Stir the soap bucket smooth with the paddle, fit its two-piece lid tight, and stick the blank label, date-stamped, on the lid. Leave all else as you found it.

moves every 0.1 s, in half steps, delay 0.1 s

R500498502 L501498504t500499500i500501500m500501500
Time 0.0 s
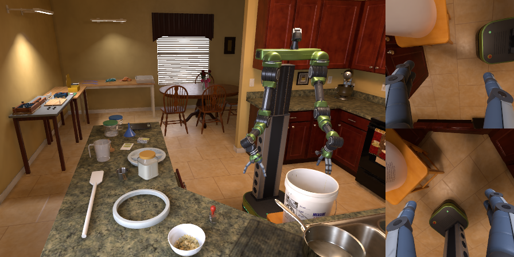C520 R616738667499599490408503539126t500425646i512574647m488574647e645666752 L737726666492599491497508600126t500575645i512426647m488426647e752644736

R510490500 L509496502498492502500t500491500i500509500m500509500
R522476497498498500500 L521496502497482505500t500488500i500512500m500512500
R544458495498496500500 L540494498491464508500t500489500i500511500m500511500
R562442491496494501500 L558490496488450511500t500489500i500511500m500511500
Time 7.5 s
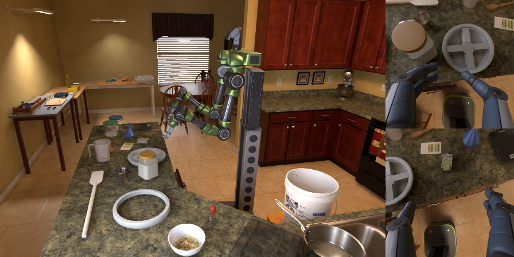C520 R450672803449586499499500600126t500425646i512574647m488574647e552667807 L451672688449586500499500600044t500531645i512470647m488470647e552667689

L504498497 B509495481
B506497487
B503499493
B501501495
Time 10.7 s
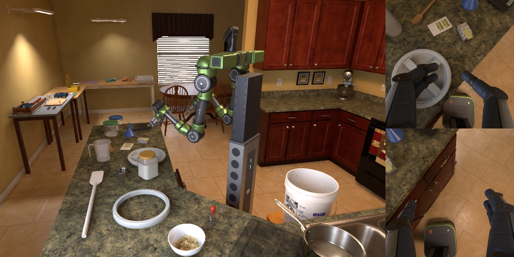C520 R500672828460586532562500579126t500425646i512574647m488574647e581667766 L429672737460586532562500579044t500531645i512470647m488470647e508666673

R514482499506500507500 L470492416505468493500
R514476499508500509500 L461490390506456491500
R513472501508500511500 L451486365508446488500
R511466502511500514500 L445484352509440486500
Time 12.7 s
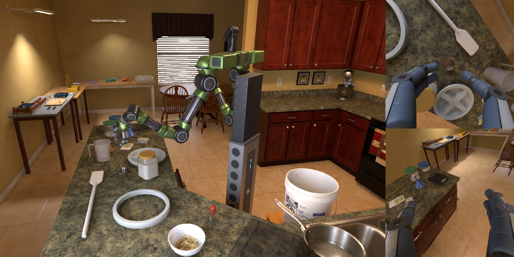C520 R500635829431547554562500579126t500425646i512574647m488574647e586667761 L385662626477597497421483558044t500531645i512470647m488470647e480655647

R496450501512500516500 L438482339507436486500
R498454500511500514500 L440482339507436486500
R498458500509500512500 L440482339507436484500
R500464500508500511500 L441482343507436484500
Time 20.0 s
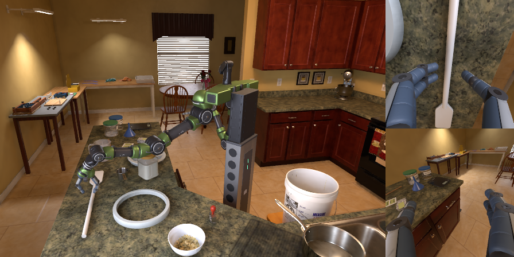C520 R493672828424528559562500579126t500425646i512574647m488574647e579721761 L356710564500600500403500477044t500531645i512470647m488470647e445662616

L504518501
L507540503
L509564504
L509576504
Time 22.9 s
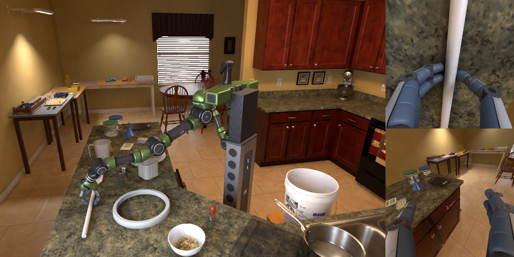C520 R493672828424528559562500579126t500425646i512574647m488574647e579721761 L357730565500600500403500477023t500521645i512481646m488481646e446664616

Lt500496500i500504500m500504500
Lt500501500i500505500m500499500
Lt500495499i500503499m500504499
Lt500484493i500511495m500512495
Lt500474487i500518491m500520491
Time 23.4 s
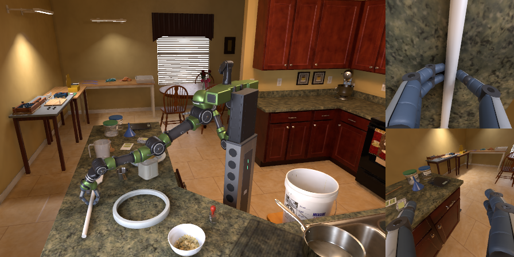C520 R493672828424528559562500579126t500425646i512574647m488574647e579721761 L357730564500600500403500477020t500520645i512484647m488483647e446664616

Lt500473485i500521490m500522490
Lt500474487
Lt500475488
L500484502496502499500
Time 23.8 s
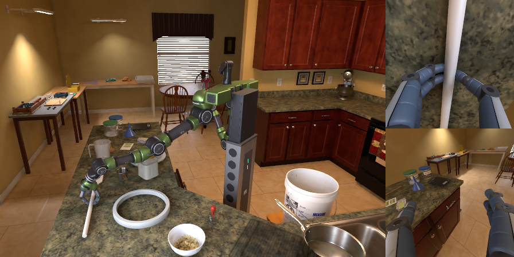C520 R493672828424528559562500579126t500425646i512574647m488574647e579721761 L357730564500600500403500477015t500516644i512484646m488484646e446664616

L495460503489504498500
R504500501500500502500 L488426509479506496500
L481392514468508494500
R504500501 L475362526460510492500
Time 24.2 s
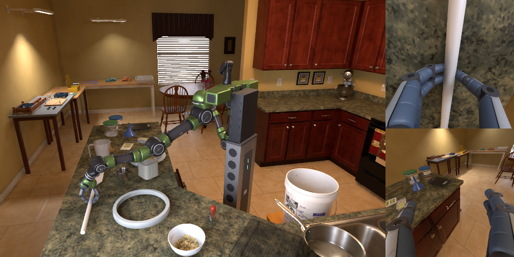C520 R493672828424528559562500579126t500425646i512574647m488574647e579721761 L356726565501600496402500478015t500517644i512484646m488484646e445665618

R504498501502500502500 L469344539453510491500
L466336552449510490500
R504500499503500504500 L464334563447508491500
L464336573445508491500
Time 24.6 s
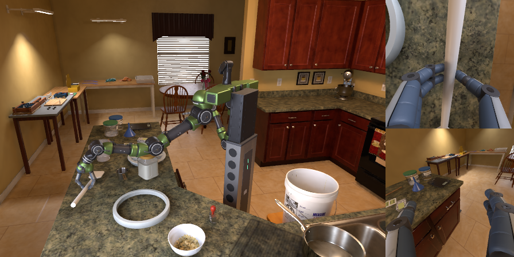C520 R493672828424526560562500579126t500425646i512574647m488574647e580721761 L350701570505595468401500484015t500516644i512484646m488484646e440667629

L466340581445508493500
L468346590445508493500
R504498501503500504500 L470350600443508493500
L470358610442510494500
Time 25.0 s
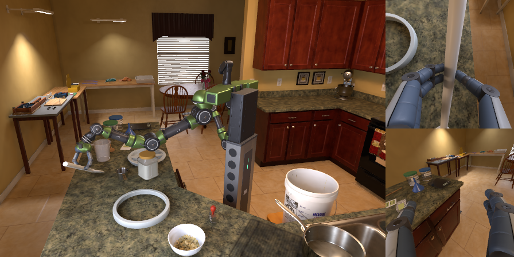C520 R493672828424525560562500579126t500425646i512574647m488574647e580721760 L345679580506583444401500489015t500516644i512484646m488484646e435665638

R504500501503500504500 L472368620442512494500
L478376629442514496500
R504500501503500504500 L484384638445518499500
L494384638449522500500
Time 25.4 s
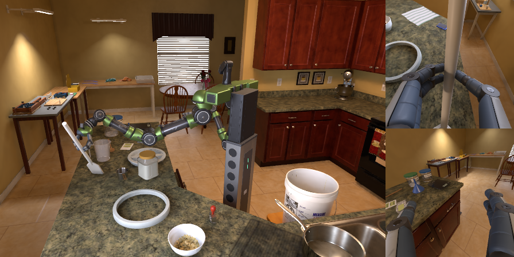C520 R493672828423523560562500579126t500425646i512574647m488574647e581721759 L340657598504561421400500495015t500516644i512484646m488484646e431663653

R504500499503500504500 L505380634458528503500
R504500499503500504500 L521376628468532503500
R504500499503500504500 L534374626478538503500
R504498499503500504500 L547382629486546503500
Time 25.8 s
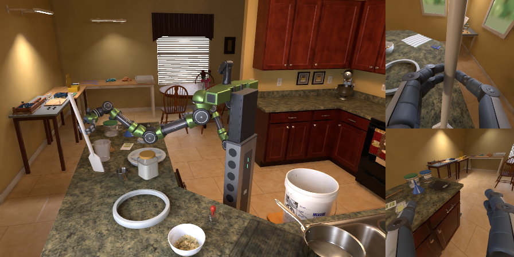C520 R493672828423521560562500579126t500425646i512574647m488574647e582721758 L339638619492539408400500509015t500516644i512484646m488484646e432666667

R504498499501500504500 L559396635492554502500
R504500499503500505500 L568416641496560501500
R504500501 L575434646500564500500
R504500501503500504500 L580454649502566500500
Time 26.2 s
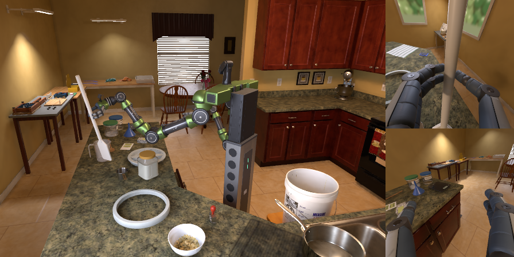C520 R493672828423518561562500579126t500425646i512574647m488574647e583721756 L347620643462533413408500540015t500516644i512484646m488484646e435671678

R504498501503500504500 L583468652502568500500
R504500499503500504500 L583482654502568500500
R504500499503500504500 L586490656500568500500
R504500499503500504500 L586494656500568500500
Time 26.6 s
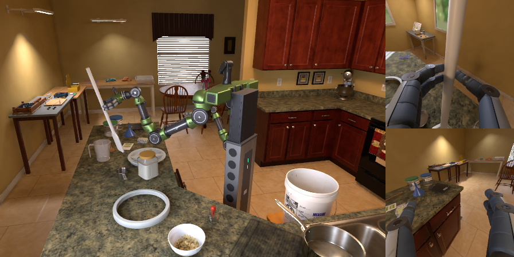C520 R493672828422516561562500579126t500425646i512574647m488574647e583721755 L358615665436533430426500567015t500516644i512484646m488484646e439675684

R504500499503500504500 L586496656498568500500
R504500499503500504500 L588496655498568500500t500476489i500522491m500523490
R504500499503500504500 L587496653498568502500
R502498500501500504500 L589494653498568502500
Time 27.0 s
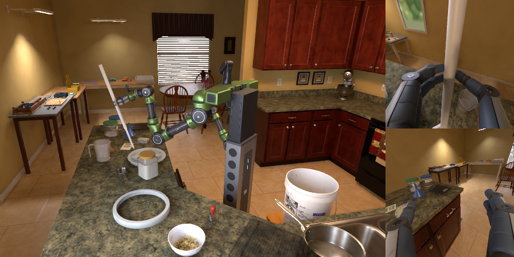C520 R493673828422514561562500579126t500425646i512574647m488574647e584721754 L370614690415532458455500590015t500517644i512484646m488484646e444680691

R502498500501500504500 L589492651501568504500
R502498500503500504500 L589486651501568504500
L590484649501568506500
L592478648502568508500
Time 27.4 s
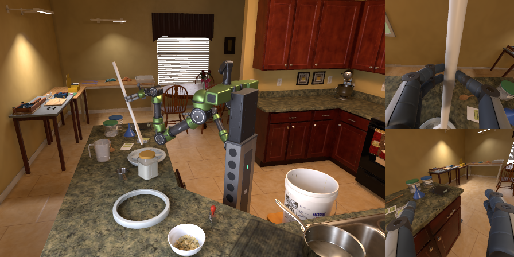C520 R493672828422512561562500579126t500425646i512574647m488574647e585721753 L386612718404529495495500600015t500517644i512484646m488484646e449682700

R504500499500500502500 L593472644502568508500
R504500499501500504500 L595468642504568507500
L595462640504568507500
R502500498503500504500 L598456639506568509500
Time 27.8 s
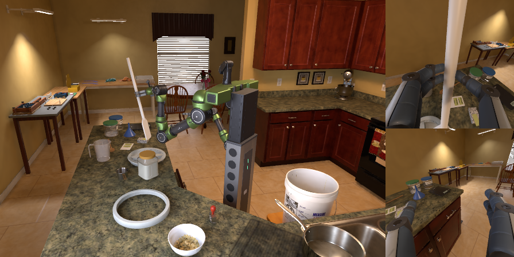C520 R493672828422510562562500578126t500425646i512574647m488574647e586721752 L400608742408524530531500595015t500517644i512484646m488484646e452680706

R502498498 L598448635506568509500
L599442631508568507500
L602436626508568507500
L598434618509564506500
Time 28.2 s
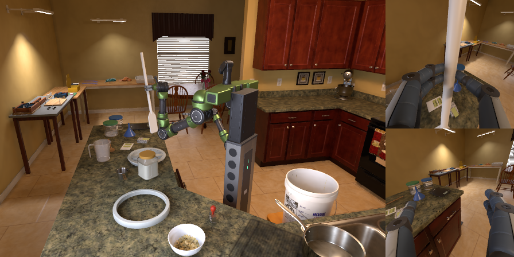C520 R493673828422509562562500578126t500425646i512574647m488574647e586721752 L414601762421518558560500580015t500517644i512484646m488484646e452677712

R502498498502500502500 L592436609509560506500
L579444594507552505500
R502500498 L563454575507542503500
R502500498500500502500 L543468550504530501500
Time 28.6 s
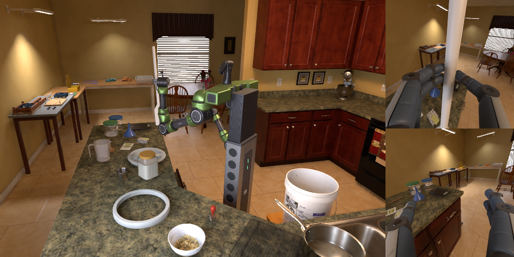C520 R493672828422508562562500578126t500425646i512574647m488574647e586721751 L431590782446512583584500554015t500517644i512484646m488484646e453668720

L526480525
L512490510
hold
hold
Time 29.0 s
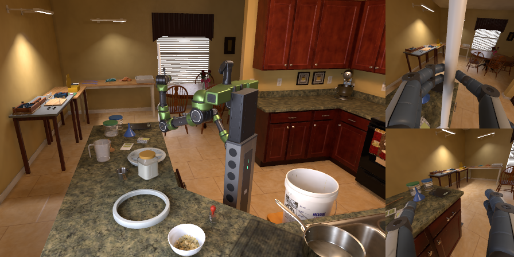C520 R493673828422508562562500578126t500425646i512574647m488574647e586721751 L435587787454511588589500546015t500517644i512484646m488484646e454667722

hold
R502498500
hold
R502496498 L501500494
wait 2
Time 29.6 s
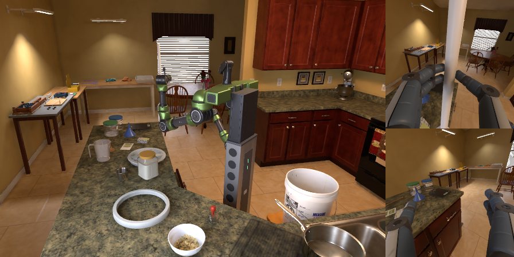C520 R493672828422508562562500578126t500425646i512574647m488574647e586721751 L435588787455511589589500546015t500517644i512484646m488484646e454667722

L501498496
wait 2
B500500501
B500499506
B500498513
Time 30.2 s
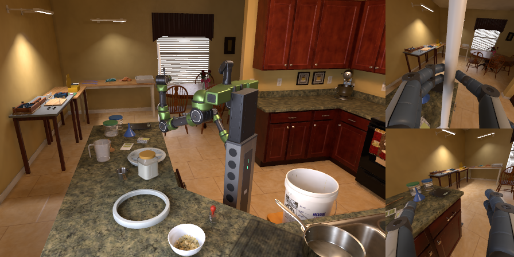C520 R493672828422508562562500579126t500425646i512574647m488574647e586721751 L435588787455511588589500546015t500517644i512484646m488484646e453667721

B500496522
B500495529
B500494537
B500493544
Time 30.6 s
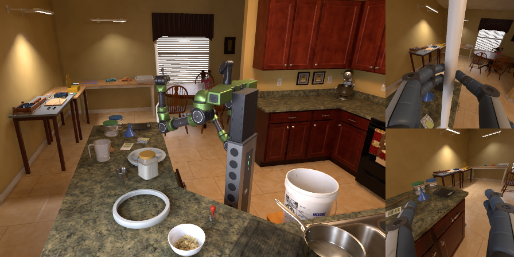C520 R486672825418508557557500582126t500425646i512574647m488574647e584721753 L430588780450511586586500551015t500517644i512484646m488484646e453667716

B501492552
B501490558
B501489563
B500489568
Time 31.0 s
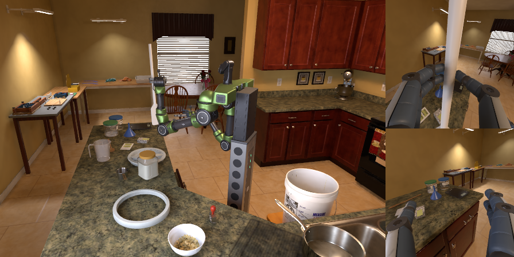C520 R470672814411507545545500589126t500425646i512574647m488574647e577721758 L422588762438511577578500563015t500517644i512484646m488484646e453667702

Lt500477489i500522490m500523489 B501489573
B501487578
B501486581
B501486583
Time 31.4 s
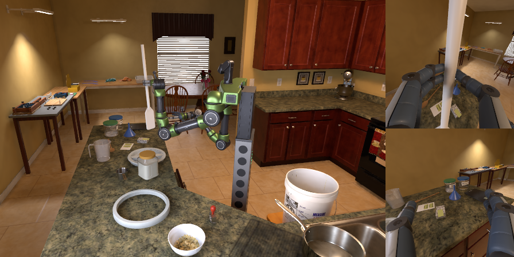C520 R450672795403507525525500597126t500425646i512574647m488574647e566721763 L414588734423511563563500578016t500517644i512484646m488484646e457667682

B501487585
B501486586
R502498498 B501486586
B501486585
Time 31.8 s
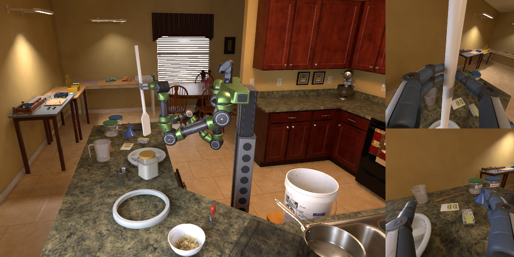C520 R432672768400508500500500600126t500425646i512574647m488574647e553721765 L412588700410511542542500591015t500517644i512484646m488484646e467667660

B501487584
B501487582
B501487579
B501487575
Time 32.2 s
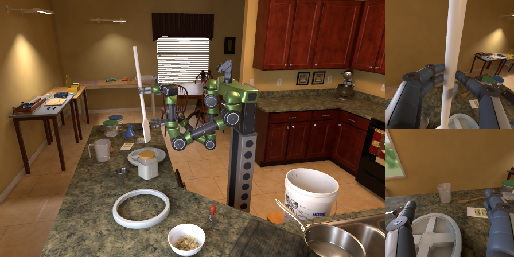C520 R422672738403508476476500597126t500425646i512574647m488574647e539721765 L419588667402511518518500598015t500517644i512484646m488484646e482667641

B501488571
B501489566
B500490561
B500491555
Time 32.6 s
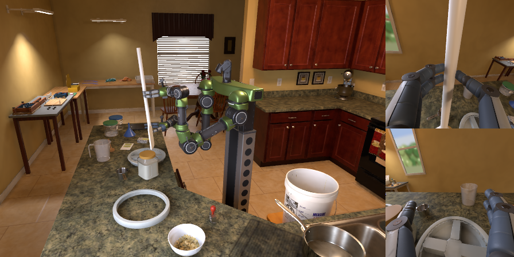C520 R419672711411508456456500590126t500425646i512574647m488574647e528721762 L431588640401511497497500600015t500517644i512484646m488484646e498667629

B500492548
B501494540
B500495533
B500496526
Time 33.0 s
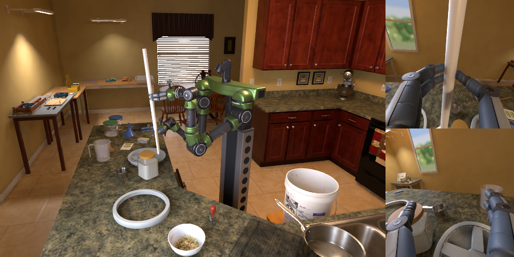C520 R420672692418507443443500582126t500425646i512574647m488574647e521721758 L442588624402511483483500598015t500517644i512484646m488484646e510667622

B500497518
B500498509
B500500504
B499502507
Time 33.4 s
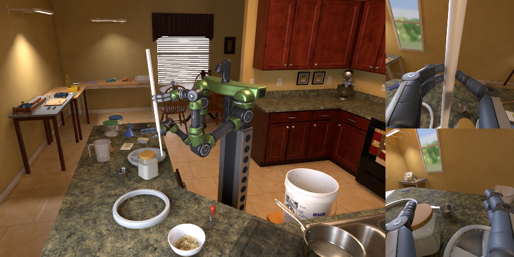C520 R421672684421508439439500579126t500425646i512574647m488574647e518721756 L448588618403511477477500597015t500517644i512484646m488484646e516667620

B497504514
B496506523
B494509531
B493511539
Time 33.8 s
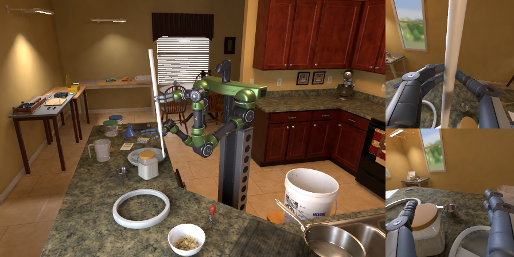C520 R424673679424508436436500576126t500425646i512574647m488574647e519721754 L453588613404511473473500596015t500517644i512484646m488484646e521667618

B491513546
B490514553
B489515559
B488517564
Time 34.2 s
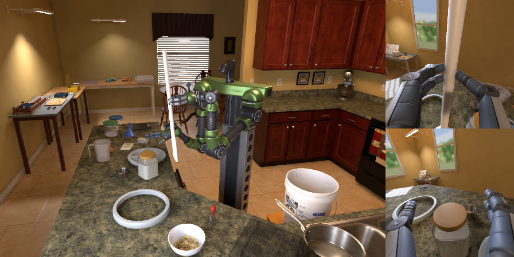C520 R438672658433508426426500567126t500425646i512574647m488574647e522721746 L475588597408511461461500592015t500517644i512484646m488484646e542667611

B487519569
B485520574
B484520578
B484521581
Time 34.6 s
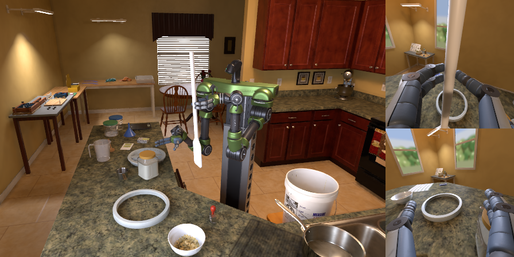C520 R463672631449508414414500551126t500425646i512574647m488574647e527721734 L511588579418511444443500582015t500517644i512484646m488484646e574667606

B484522584
B483522586
B483522586
B483522585
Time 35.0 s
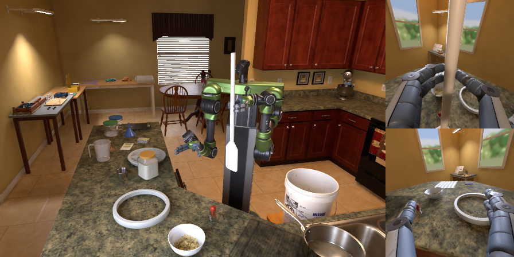C520 R500672606471508405404500529126t500425646i512574647m488574647e538721721 L560588567434511426425500566015t500517644i512484646m488484646e614667609

B484523585
B484522584
B484521582
B484521578
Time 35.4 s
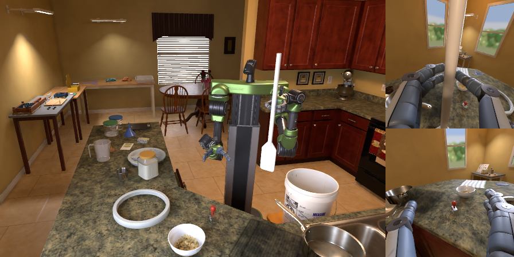C520 R543672591496508400400500504126t500425646i512574647m488574647e551721711 L611588568455511411411500546015t500517644i512484646m488484646e653667621

B486520574
B487518570
B487517565
Lt500477490i500522489m500524488 B488516559
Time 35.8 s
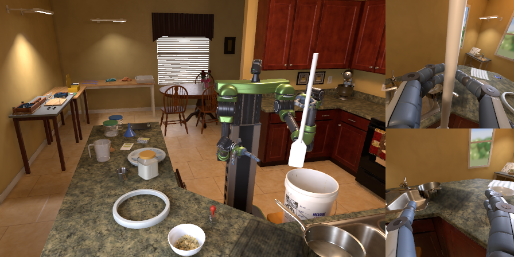C520 R584672587518507402402500482126t500425646i512574647m488574647e564721706 L655588579475511404403499525015t500517644i512484646m488484646e684667640

B490514553
B492512547
B493511539
B494509532
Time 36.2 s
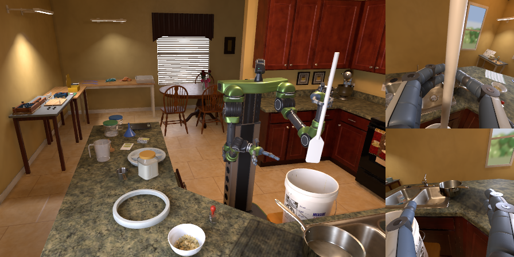C520 R613672589533507406406500467126t500425646i512574647m488574647e575721704 L684588593491511401400500509015t500518644i512485645m488485646e703667658

B496506524
B497504516
B499502507
hold
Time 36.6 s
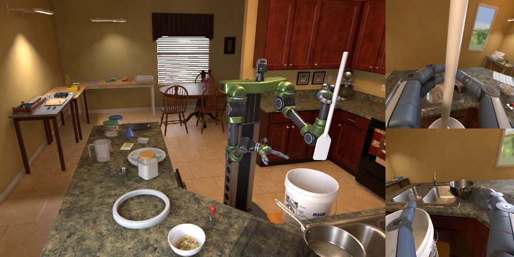C520 R626672592540507409408500460126t500425646i512574647m488574647e580721703 L697588601498511401400499501016t500518645i512485645m488485645e711667667

hold
hold
hold
hold
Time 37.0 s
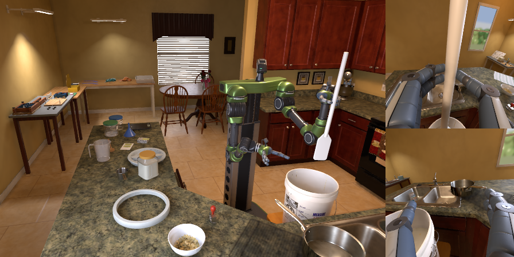C520 R627672591540508409409500459126t500425646i512574647m488574647e580721703 L697588600499511401400500501016t500518645i512485645m488485645e711667668

Li500521491m500522490
hold
hold
R498496502 L498496502
R498488502e500490498 L499488504e500490500
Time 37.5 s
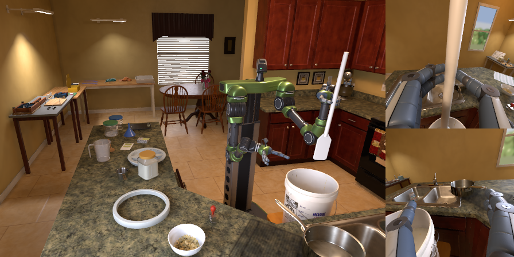C520 R627672592540508409409500459126t500425646i512574647m488574647e580721703 L697588601499511401400500501016t500518645i512485645m488485645e711667668

R498474502e500476498 L499474504e500476500
R500456502e501460496 L499456504e500458500
R501440504e500450492 L499440504e502442498
R501432504e502444489 L499432504e501434496
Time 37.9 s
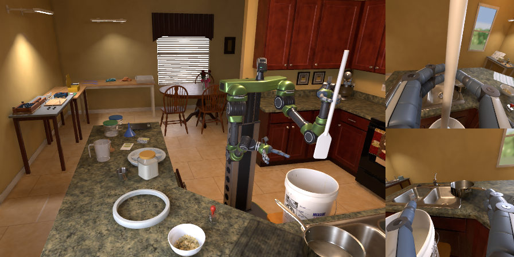C520 R627669592540507409409500459126t500425646i512574647m488574647e580719703 L697585601499511401400500501016t500518645i512485645m488485645e711664667

R499432504e502442489 L499430504e501434496
R498438502e501442494 L500436502e502438498
R498442502e500444498 L500440502e500442500
R500446502e500444500 L501444504e500446502
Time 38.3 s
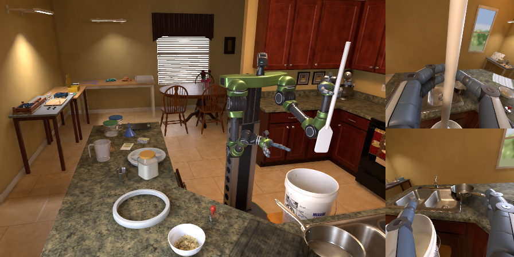C520 R627659592540508409409500459126t500425646i512574647m488574647e580710702 L697574601499511401400500501016t500518645i512485645m488485645e712653667

R500444502e500444500 L499444504e500446502
R500444502e500442498 L499442504e500446500
R498440502e500442498 L499440504e500442500
R498446502e500442502 L499444504e498446502
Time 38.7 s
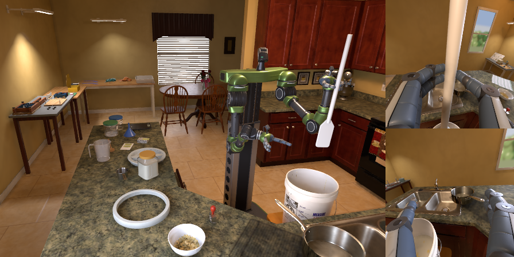C520 R627650592540508409409500459126t500425646i512574647m488574647e580701702 L697565601499511401400500501016t500518645i512485645m488485645e712644667

R499456504e500446508 L499456504e499458504
Re500464508
hold
hold
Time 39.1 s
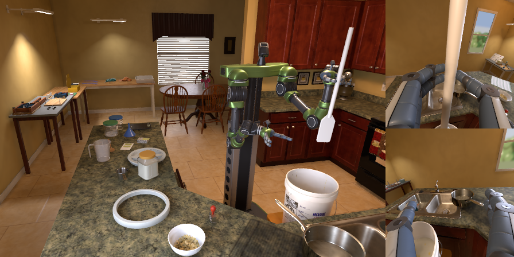C520 R627643592540508409409500459126t500425646i512574647m488574647e580692703 L697558601499511401400500501016t500518645i512485645m488485645e711637667

hold
hold
R498506502507500505500 L499512504
R499518504518500508500 L499528506
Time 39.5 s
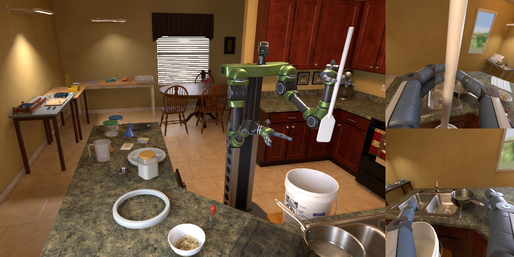C520 R627642592541508409409500459126t500425646i512574647m488574647e580692703 L697558601499511401400500501016t500518645i512485645m488485645e711637668

R499538504530500514500 L498552509
R499558506541500518500 L498570509
R501580506550500522500 L498588509
R502592508554500525500 L498598509
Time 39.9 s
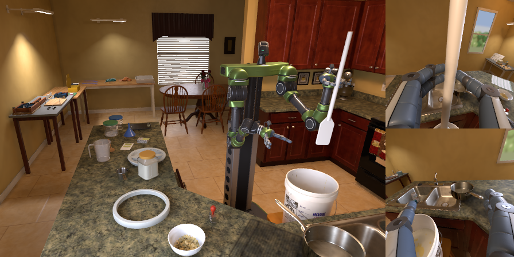C520 R627648592540522411409500459126t500425646i512574647m488574647e580692700 L697565601499510401400500501016t500518645i512485645m488485645e710643671

R502596508554500525500 L498594511t500475489
R500592508550500522500 L498586511500502500500
R499578506543500518500 L498570509
R499558506531500514500 L498552509
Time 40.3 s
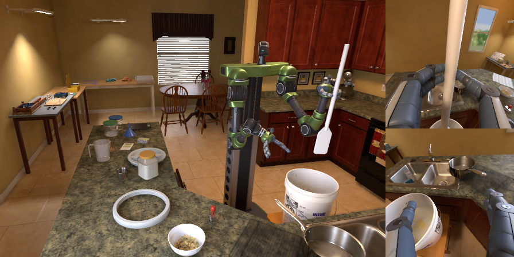C520 R627664593535551422409500459126t500425646i512574647m488574647e581691695 L697580602499511401400500501016t500518645i512485645m488485645e707657679

R499536504520500510500 L499532506
hold
hold
hold
